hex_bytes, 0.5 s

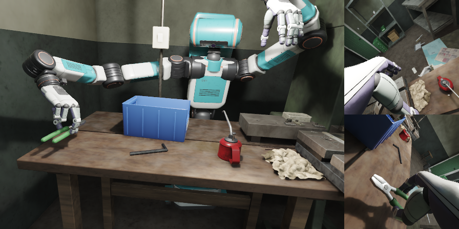R -332 251 612, -6 98 -18, 94 0 -34, 42, tips 15 25 121, 24 80 123, 6 83 123, -8 28 65, -17 31 56. L 303 -46 645, 0 100 0, -7 0 100, 93, tips 15 10 122, 21 -103 119, 4 -105 123, -13 -106 119, -28 -102 98. Camera 1036, 2 29 96, 100 -5 0

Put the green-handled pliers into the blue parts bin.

9838415458B1926A58B60800800800800800800800800800800800800800800800800800800800800800000800800800800800800800800800800800800800800800
